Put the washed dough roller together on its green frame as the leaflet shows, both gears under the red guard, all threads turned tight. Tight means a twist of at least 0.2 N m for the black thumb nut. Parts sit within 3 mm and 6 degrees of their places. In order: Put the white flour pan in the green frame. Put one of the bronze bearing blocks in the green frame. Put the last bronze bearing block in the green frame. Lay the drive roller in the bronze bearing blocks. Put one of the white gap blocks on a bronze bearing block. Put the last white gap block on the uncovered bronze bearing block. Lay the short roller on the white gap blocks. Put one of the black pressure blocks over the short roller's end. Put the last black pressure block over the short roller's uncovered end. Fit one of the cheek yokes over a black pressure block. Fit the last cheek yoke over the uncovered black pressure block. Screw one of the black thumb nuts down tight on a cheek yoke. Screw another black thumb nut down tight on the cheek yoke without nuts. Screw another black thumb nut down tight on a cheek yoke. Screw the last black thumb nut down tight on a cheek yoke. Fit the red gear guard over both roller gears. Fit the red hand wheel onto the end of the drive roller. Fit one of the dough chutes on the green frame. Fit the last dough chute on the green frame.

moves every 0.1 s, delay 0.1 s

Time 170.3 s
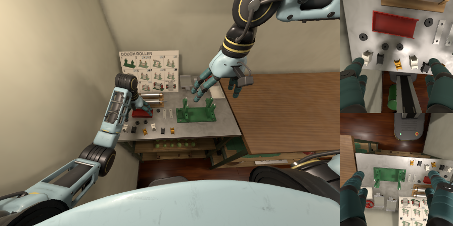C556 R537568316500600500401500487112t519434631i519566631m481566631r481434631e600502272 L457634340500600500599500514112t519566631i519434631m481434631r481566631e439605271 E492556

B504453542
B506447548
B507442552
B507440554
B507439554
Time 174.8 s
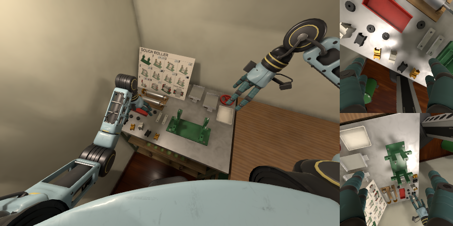C557 R565586328474597499453486413112t519434631i519566631m481566631r481434631e623553266 L456635340500600500599500514112t519566631i519434631m481434631r481566631e437605270 E492556

R465504508507459487500e478490544
R472501507507464486500e479488537
R479499506506470487500e481486530 Le500498501
R485498505505477488500e484488523
R490498503503484491500e488490516
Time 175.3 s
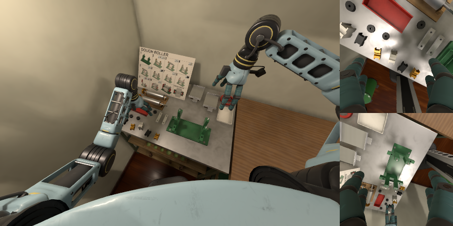C557 R554587331493600498503498400112t519434631i519566631m481566631r481434631e615551283 L457635340500600500599500514112t519566631i519434631m481434631r481566631e438605270 E492556

R493498501502490494500e492492510
Re495495506
R498499499
hold
hold
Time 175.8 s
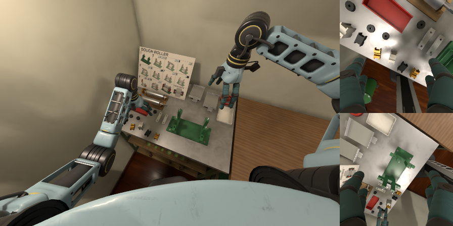C557 R552587332500600500514500401112t519434631i519566631m481566631r481434631e612548287 L456634340500600500599500514112t519566631i519434631m481434631r481566631e438605270 E492556

hold
hold
R499499498
R498498497
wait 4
L499491499e479491508
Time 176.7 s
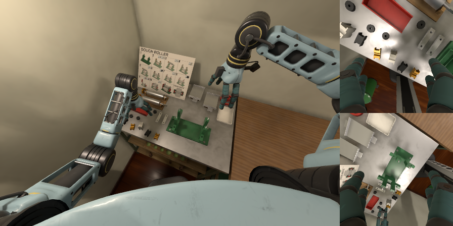C557 R552586332500600500514500401112t519434631i519566631m481566631r481434631e612548287 L456634340500600500599500514112t519566631i519434631m481434631r481566631e438605270 E492556

L499483499e467484513
L498474499e458476518
L498470498e461472519
L498472498e468474517
L499477498e477478513
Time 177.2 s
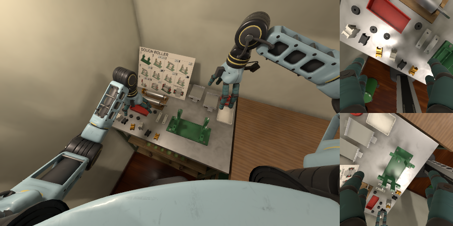C557 R552587332500600500514500401112t519434631i519566631m481566631r481434631e612548287 L457627340499600500599501513112t519566631i519434631m481434631r481566631e427600274 E492556

L499485498e486485508
L499491498
hold
hold
hold
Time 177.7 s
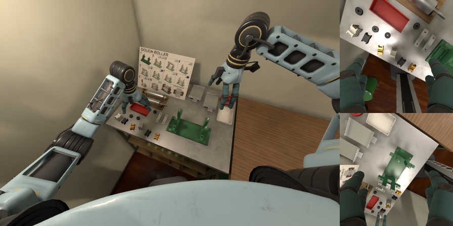C557 R552587332500600500514500401112t519434631i519566631m481566631r481434631e612548287 L457622340500600500599500514112t519566631i519434631m481434631r481566631e421594277 E492556

hold
hold
hold
L499499498
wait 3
R499500499 L499500498
R499503499e499506501 L499503498e500503501
R499510499e499512501 L499510498e500510501
R499518499e499521501 L499518499e500518501
R500527499e500526500 L499527499e500525500
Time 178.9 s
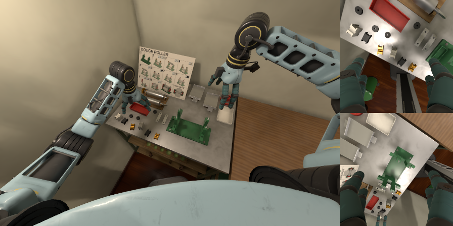C557 R552587332500600500514500401112t519434631i519566631m481566631r481434631e612548287 L456622339500600500599500514112t519566631i519434631m481434631r481566631e420594277 E492556

R500533499e500530500 L499534499e500529499
R500533498e500530500 L499533499e500530499
R499532498e500531500 L499532499e501530500
R499529498e499530501 L499529499e501529501
R499529499e499530501 L499529499e501529501
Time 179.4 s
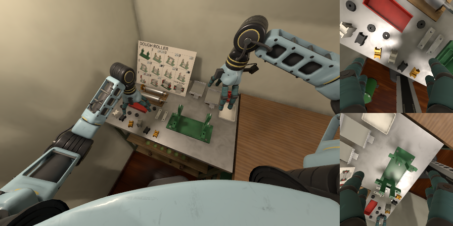C557 R552588332500600500514500401112t519434631i519566631m481566631r481434631e612548287 L456624339500600500599500514112t519566631i519434631m481434631r481566631e420594277 E492556

R499527499e499529501 L500527499e500528501
R499528499e499529501 L500528499e500528501
R499527499e499529501 L500528498e500528501
R499527499e499529501 L499528498e501528501
R499524499e499528501 L499524498e501527502
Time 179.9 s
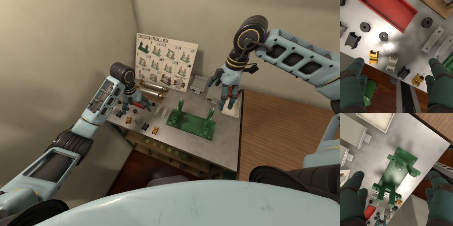C557 R552588332500600500514500401112t519434631i519566631m481566631r481434631e612548287 L456623339500600500599500514112t519566631i519434631m481434631r481566631e420594277 E492556

R500517499e499523501 L499517499e501522503
hold
hold
R499501498
hold
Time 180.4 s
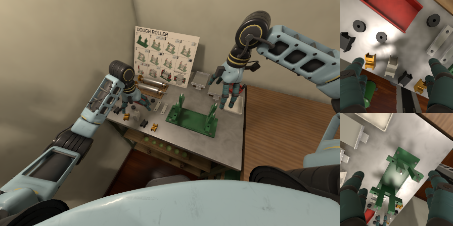C557 R552586332500600500514500401112t519434631i519566631m481566631r481434631e612548287 L456622339500600500599500514112t519566631i519434631m481434631r481566631e420594277 E492556

hold
hold
R500492499500499500500t500502500i500498500m500498500r500502500
R503486500500497500500t500505502i500492503m500492503r500508503
R510492504501493500500t500502500i500499500m500499500r500501500
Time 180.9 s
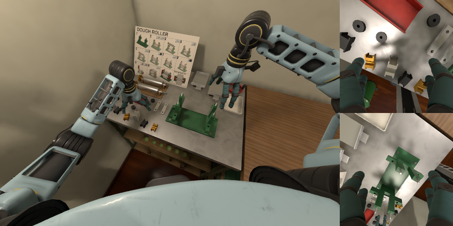C557 R552585332500600500514500401112t519435631i519565631m481565631r481435631e612548287 L456622339500600500599500514112t519566631i519434631m481434631r481566631e420594277 E492556

R519506509501487500500t500508502i500488503m500488503r500512503
R531522514500479500500t500498499i500503499m500503499r500497499
R540534518500473500500t500498499i500503499m500503499r500497499
R547542522500468500500m500506498r500494498
R552546524501465500500
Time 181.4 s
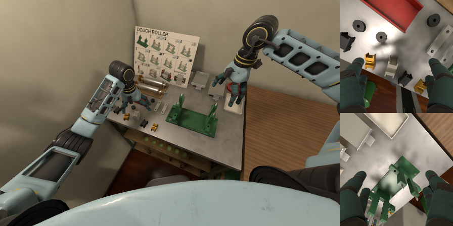C557 R560589336500600499534500406107t519438632i519561633m481561633r481439633e614549284 L456622339500600500599500514112t519566631i519434631m481434631r481566631e420594277 E492556

R554549525501463500500i500501499m500501499r500499499
R555549525502462499500
R555549525502463499500
R554548524502464499500
R548543521501468499500
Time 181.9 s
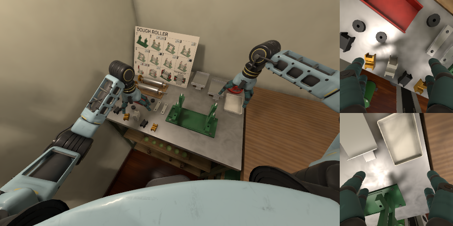C557 R581608347499600499574500433111t519437631i519564631m481564631r481436631e617554279 L456622339500600500599500514112t519566631i519434631m481434631r481566631e420594277 E492556

R539538517501473499500
R526531511502482499500
R514526506
R505517502
hold
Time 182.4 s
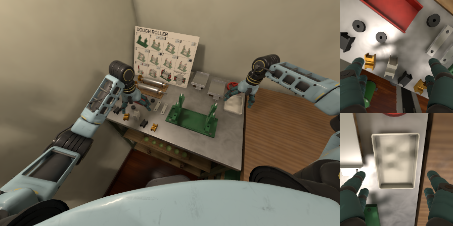C557 R596624353500600500592500462111t519437631i519564631m481564631r481436631e616557280 L456622339500600500599500514112t519566631i519434631m481434631r481566631e420594277 E492556

hold
R500500499500500500500
hold
hold
hold
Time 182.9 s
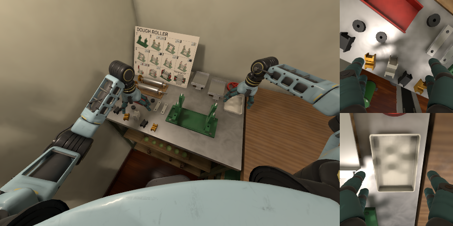C557 R596626354500600500593500463111t519437631i519564631m481564631r481436631e616558280 L456622339500600500599500514112t519566631i519434631m481434631r481566631e420594277 E492556

R498506499
R497513498
R497520498
R498522499
R499521499
R499518499501499499500e496503506
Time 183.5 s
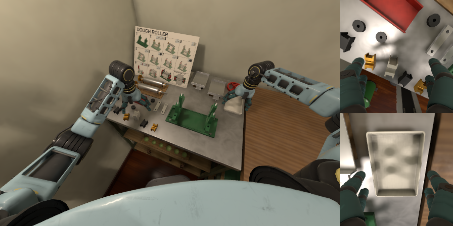C557 R596631354500600500593500462111t519437631i519564631m481564631r481436631e615559281 L456622339500600500599500514112t519566631i519434631m481434631r481566631e420594277 E492556

R499511499
hold
R499501498500500500500
hold
hold
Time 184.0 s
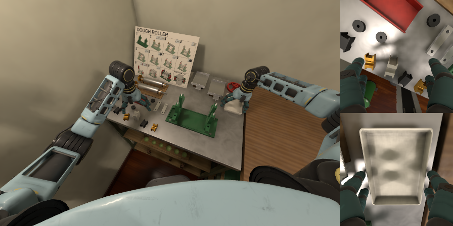C557 R595636354500600500593500463111t519437631i519564631m481564631r481436631e615560282 L456622339500600500599500514112t519566631i519434631m481434631r481566631e420594277 E492556

hold
Rt500505500i500495500m500495500r500505500
hold
Rt500505500i500495500m500495500r500505500
Rt500504500i500496500m500496500r500504500
Rt500505500i500496500m500495500r500505500
Ri500496500
Rt500501500i500499500m500499500r500501500
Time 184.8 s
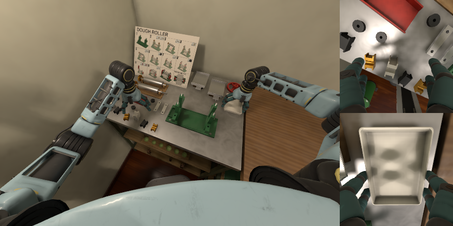C557 R595636353500600500593500463097t519444631i519557631m481557631r481443631e615560282 L456622339500600500599500514112t519566631i519434631m481434631r481566631e420594277 E492556

Rt500505501i500490502m500490502r500509502
Rt500511502i500481503m500481503r500518503
Rt500515502i500476502m500476502r500523502
Rm500478502
Ri500478502
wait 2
R499487499
R499474499
R496457498500497500500
R490446495500492500500
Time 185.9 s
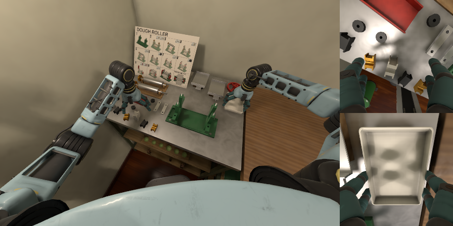C557 R595632353500600500593500463094t519445631i519555632m481555632r481445632e615559281 L456622339500600500599500514112t519566631i519434631m481434631r481566631e420594277 E492556

R476441489500482500500
R463440483500473500500
R452441478500465500500
R447441476499460500500
R445442475499458500500
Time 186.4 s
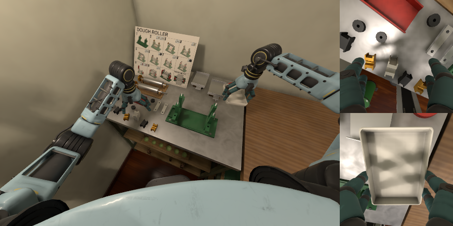C557 R584609349500600501600500492094t519445631i519555632m481555632r481445632e617554279 L456622339500600500599500514112t519566631i519434631m481434631r481566631e420594277 E492556

R444445474499457500500
R443457473499456500500
R442471473499455500500e487491520 Le501499502
R441485473499455500500
R440493473499455500500
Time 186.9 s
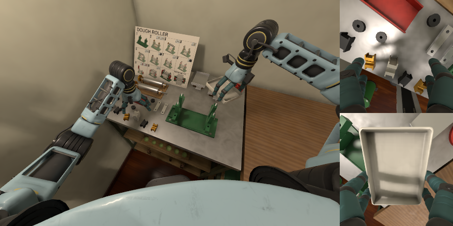C557 R562592339500600501587499549094t519445631i519555632m481555632r481445632e615551283 L456622339500600500599500514112t519566631i519434631m481434631r481566631e420594277 E492556

R442497474499456500500
R445499475499459501500
R455504479499466501500
R465511483500473501500
R477525488500483501500
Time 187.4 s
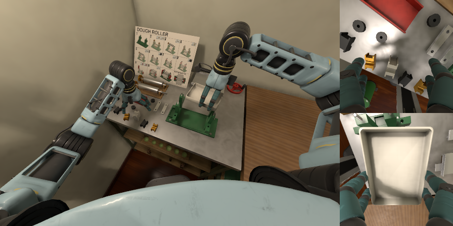C557 R541591330500600500548500587094t519445631i519555632m481555632r481445632e607550292 L456622339500600500599500514112t519566631i519434631m481434631r481566631e420594277 E492556

R487540492500490501500
R494552496
R497558497
R499560498
R500558498e498517499
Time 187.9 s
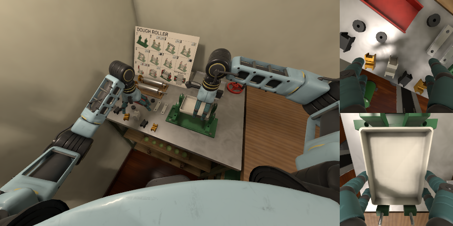C557 R537606328500600500538500593094t519445631i519555632m481555632r481445632e605555294 L456622339500600500599500514112t519566631i519434631m481434631r481566631e420594277 E492556

R500548498
R500537498
R500522499
R500511499
hold
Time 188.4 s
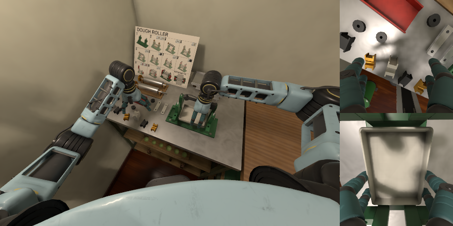C557 R537625328500600500537500593094t519445631i519555632m481555632r481445632e605561294 L456622339500600500599500514112t519566631i519434631m481434631r481566631e420594277 E492556

hold
hold
hold
R499505500
R498512500500499500500
R498516500
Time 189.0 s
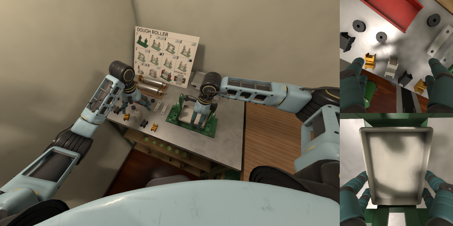C557 R537626328499600500537500593094t519445631i519555632m481555632r481445632e605561294 L456622339500600500599500514112t519566631i519434631m481434631r481566631e420594277 E492556

R499516499
R499511499
hold
R499502499500500500500
hold
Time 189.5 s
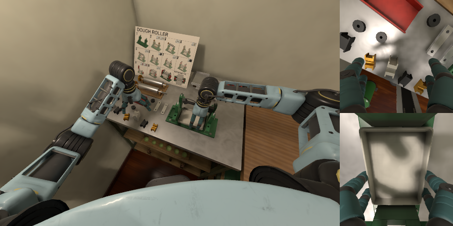C557 R536632328500600500537500593094t519445631i519555632m481555632r481445632e604563294 L456622339500600500599500514112t519566631i519434631m481434631r481566631e420594277 E492556

R500500499
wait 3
R500499499
hold
hold
R500500499
R500501499
R500502499
R500503499
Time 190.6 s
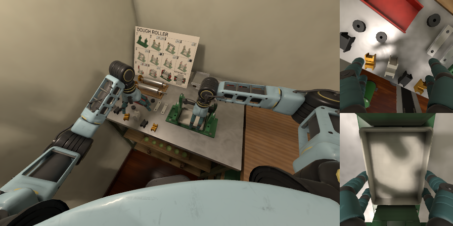C557 R537632328500600500537500593094t519445631i519555632m481555632r481445632e604564294 L456622339500600500599500514112t519566631i519434631m481434631r481566631e420594277 E492556

R500503499
R500503499
R500503499
R500499499
hold
hold
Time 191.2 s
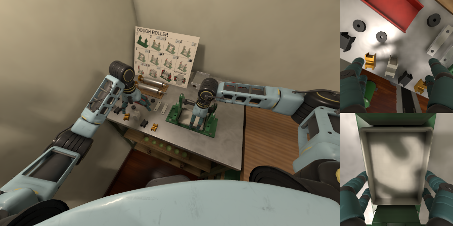C556 R537633329500600500537500593094t519445631i519555632m481555632r481445632e604564294 L456622339500600500599500514112t519566631i519434631m481434631r481566631e420594278 E492556

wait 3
Rt500508501i500488502m500488502r500512502
Rt500501500i500499500m500499500r500501500
Rt500498500i500502500m500502500r500498500
Rt500496500i500504500m500504500r500496500
Rt500493500i500506500m500506500r500494500
Rr500494500
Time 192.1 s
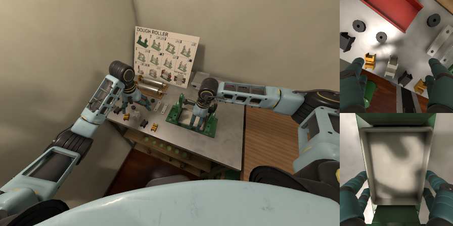C557 R537633328500600500537500593101t519442631i519559631m481559631r481442631e604564294 L456622339500600500599500514112t519566631i519434631m481434631r481566631e420594277 E492556

Ri500503500r500497500
Rr500499500
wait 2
R499487499t500511500i500490500m500489500r500510500 L493490502e494491505
R498472499500501500500t500512500i500488500m500488500r500512500 L486480505e486482509
R490454498500507500500t500512500i500489500m500489500r500511500 L476465510e477469513
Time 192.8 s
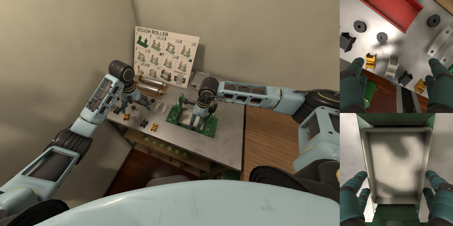C557 R537631328500600500537500593100t519443631i519559632m481558632r481442632e604564294 L455621340500600500599500514112t519566631i519434631m481434631r481566631e420593278 E492556

R480442496500515499500t500499500i500501500m500499500r500499500 L468454514e473458515
R468433493500524499500t500503501i500494502m500492502r500507502 L461444517e471449516
R458429491500532499500t500507501i500487502m500483502r500517502 L457439518e473444514
R450432490500538500500t500516501i500477501m500476501r500524501 L459441518e478445512
R446438489500542500500i500480500m500480500r500520500 L463446516e484450509
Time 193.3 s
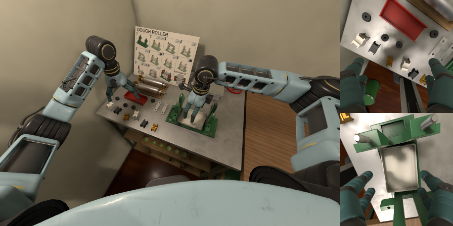C557 R529611327500600500556500583084t519450632i519550633m481550632r481449632e600557299 L444604345500600500599500514112t519566631i519434631m481434631r481566631e410578283 E492556

R442451487499545500500t500504499i500501498m500500498r500499498 L471457512e490461506
R440465487499547500500t500509499i500496498m500495499r500505499 L478467508e493470503
R441482487500546500500t500510499i500493499m500494499r500506499 L487480504
R444496488500543500500t500511499i500489499m500489499r500511499
R452511489500538500500t500503499i500495499m500495499r500505499 L498496500
